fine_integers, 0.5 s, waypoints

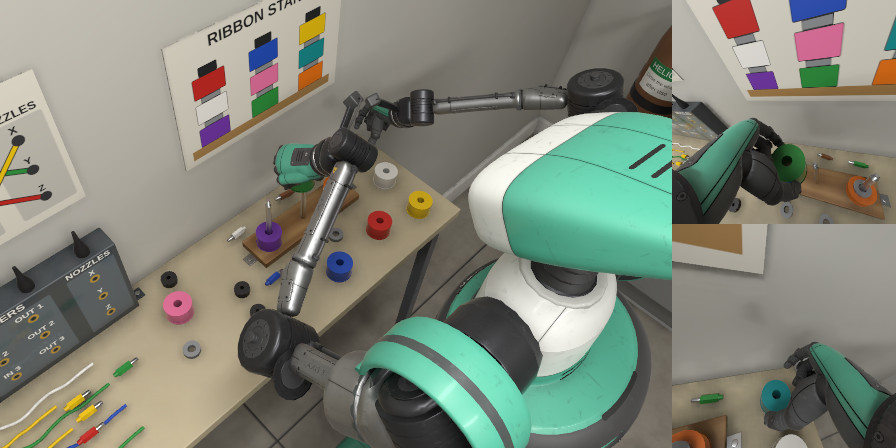R 586 -326 86, 21 31 -93, 83 -56 0, 48, tips 15 3 125, 15 90 126, 6 43 74, -10 40 66, -21 39 59. L 515 -55 220, 20 -31 -93, -83 -55 0, 35, tips 15 -11 124, 15 -78 125, 6 -45 65, -10 -42 58, -22 -41 52. Base. Camera -37 485 1081, 39 -46 -80, -71 -70 7
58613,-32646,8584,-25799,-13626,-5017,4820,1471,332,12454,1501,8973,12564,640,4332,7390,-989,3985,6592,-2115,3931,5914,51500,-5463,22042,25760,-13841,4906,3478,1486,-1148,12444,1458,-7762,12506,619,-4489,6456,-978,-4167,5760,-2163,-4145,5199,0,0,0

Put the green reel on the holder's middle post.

58630,-32660,8642,-25804,-13672,-4994,4776,1468,343,12456,1507,8930,12560,641,4334,7401,-994,3993,6591,-2088,3922,5917,51508,-5577,20708,25800,-13687,4914,1979,1512,-1958,12407,1509,-7044,12442,621,-4498,6458,-997,-4112,5815,-2084,-4060,5256,4,11,-1
